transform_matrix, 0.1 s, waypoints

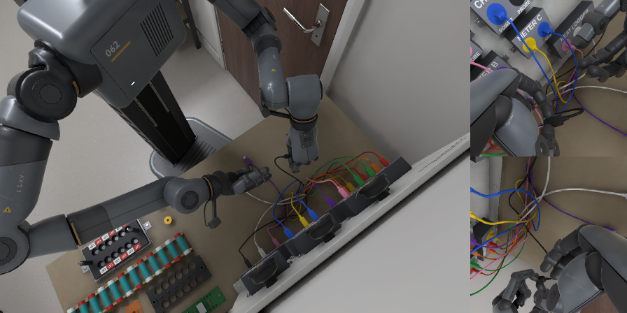R 491 -53 195, 53 84 12, 0 14 -99, 24, tips 17 26 123, 25 67 125, 6 67 125, -13 40 66. L 526 38 157, -16 3 -99, -77 62 14, 1, tips 17 -33 107, 25 -55 109, 6 -45 63, -14 -43 56. Base. Camera 587 -229 911, -25 23 -94, 82 56 -8
right matrix: 0.851 0.003 0.525 0.491 -0.520 0.142 0.842 -0.053 -0.072 -0.990 0.122 0.195; gripper: 0.024; thumb: 0.017 0.026 0.123; index: 0.025 0.067 0.125; middle: 0.006 0.067 0.125; ring: -0.013 0.040 0.066
left matrix: -0.620 -0.768 -0.159 0.526 -0.780 0.625 0.026 0.038 0.079 0.141 -0.987 0.157; gripper: 0.001; thumb: 0.017 -0.033 0.107; index: 0.025 -0.055 0.109; middle: 0.006 -0.045 0.063; ring: -0.014 -0.043 0.056
base: 0.000 0.000 0.000

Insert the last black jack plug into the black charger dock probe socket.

right matrix: 0.845 0.004 0.535 0.492 -0.530 0.138 0.837 -0.053 -0.071 -0.990 0.119 0.196; gripper: 0.025; index: 0.026 0.068 0.125; ring: -0.013 0.041 0.066
left matrix: -0.849 -0.510 -0.136 0.528 -0.520 0.853 0.046 0.020 0.093 0.109 -0.990 0.182; gripper: 0.000; thumb: 0.019 -0.042 0.103; index: 0.024 -0.046 0.103; ring: -0.013 -0.042 0.057
